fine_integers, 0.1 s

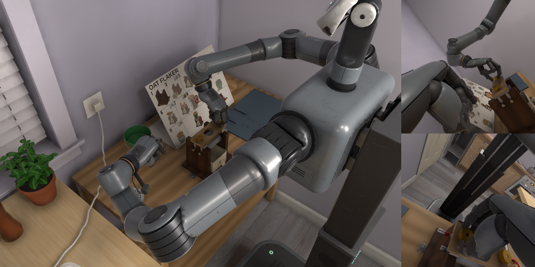R 465 -45 193, 0 0 -100, -100 7 0, 22, tips 17 27 124, 25 66 125, 6 65 125, -13 40 66. L 459 242 245, 16 -65 -74, -18 72 -67, 0, tips 23 -44 80, 24 -48 124, 6 -44 75, -13 -40 67. Base. Camera -179 725 1090, 50 -52 -69, -72 -69 0
46520,-4483,19343,21448,-22901,-6,2214,1717,2718,12361,2525,6621,12505,560,6542,12509,-1313,4048,6640,45918,24219,24456,-3520,28339,-10931,0,2328,-4418,8035,2353,-4777,12405,560,-4386,7482,-1311,-4032,6679,0,0,0

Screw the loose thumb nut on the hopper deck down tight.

46532,-4632,19342,20672,-23592,13,281,2059,5964,11001,2423,4896,11899,560,4971,11748,-1313,4048,6342,45960,24037,24525,-3517,28345,-10915,0,2334,-4469,7998,2355,-4687,12382,560,-4333,7513,-1303,-3978,6627,2,-1,-2
